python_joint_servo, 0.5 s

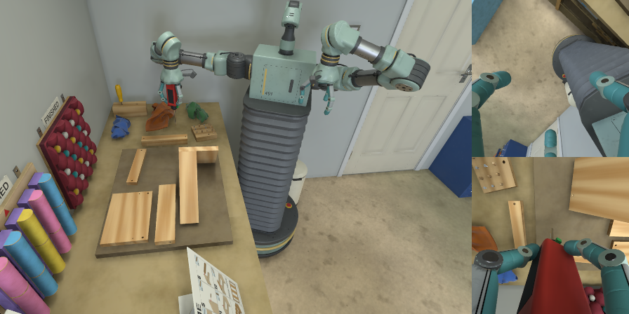R joints 79 90 -50 127 -132 149 167, 278 -441 324, 0 0 -100, 99 -12 0, 38, tips 0 -23 145, 25 13 146, -26 14 146. L joints 118 38 -72 123 -100 134 -46, 316 156 436, 0 0 -100, 0 -100 0, 108, tips 0 62 147, 54 -31 147, -54 -31 147. Torso joints 425. Base. Camera 1291 36 900, -77 -14 -63, -22 97 6
right.servo_j([1.385, 1.577, -0.874, 2.218, -2.304, 2.593, 2.908])
right.gripper.move(0.038)
right.move_thumb(0.000, -0.023, 0.145)
right.move_index(0.025, 0.013, 0.146)
right.move_middle(-0.026, 0.014, 0.146)
left.servo_j([2.061, 0.671, -1.256, 2.140, -1.751, 2.331, -0.808])
left.gripper.move(0.108)
left.move_thumb(0.000, 0.062, 0.147)
left.move_index(0.054, -0.031, 0.147)
left.move_middle(-0.054, -0.031, 0.147)
torso.move(0.425)
base.move(0.000, 0.000, 0.000)

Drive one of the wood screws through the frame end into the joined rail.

right.servo_j([1.388, 1.567, -0.871, 2.218, -2.315, 2.609, 2.905])
right.gripper.move(0.023)
right.move_thumb(0.001, 0.011, 0.124)
right.move_index(-0.022, -0.010, 0.106)
right.move_middle(0.020, -0.007, 0.109)
left.servo_j([2.059, 0.677, -1.260, 2.138, -1.754, 2.331, -0.818])
base.move(0.029, 0.036, -0.166)
